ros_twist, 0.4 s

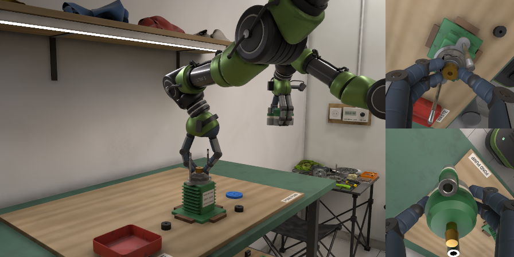R 592 -372 249, 0 0 -100, -75 66 0, 49, tips 0 -33 145, 12 34 146, -12 33 146. L 641 5 145, 7 3 -100, -91 -40 -7, 18, tips 0 19 145, 12 -16 146, -12 -16 146. Base. Camera 60 715 366, 64 -76 -12, -76 -65 0

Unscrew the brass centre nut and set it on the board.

right_twist: {linear: {x: 0.001, y: -0.001, z: -0.001}, angular: {x: 0.00, y: 0.00, z: 0.00}}
right_gripper: {position: 0.034}
right_thumb: {thumb_x: 0.000, thumb_y: 0.000, thumb_z: 0.000}
right_index: {index_x: 0.000, index_y: 0.000, index_z: 0.000}
right_middle: {middle_x: 0.000, middle_y: 0.000, middle_z: 0.000}
left_twist: {linear: {x: 0.003, y: 0.002, z: -0.001}, angular: {x: 0.00, y: 0.00, z: -2.11}}
left_gripper: {position: 0.018}
left_thumb: {thumb_x: 0.000, thumb_y: 0.000, thumb_z: 0.000}
left_index: {index_x: 0.000, index_y: 0.000, index_z: 0.000}
left_middle: {middle_x: 0.000, middle_y: 0.000, middle_z: 0.000}
cmd_vel: {linear: {x: 0.000, y: 0.000}, angular: {z: 0.000}}
